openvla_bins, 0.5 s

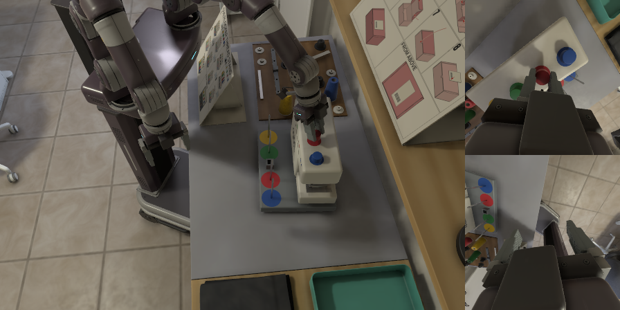R -173 -8 1034, 5 55 83, -89 41 -21, 94. L 254 -67 1161, 28 72 63, -72 59 -35, 28. Base. Camera 1226, -5 -55 -83

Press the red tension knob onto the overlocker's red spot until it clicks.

128 128 128 128 128 128 255 128 133 136 128 128 128 45 128 128 128
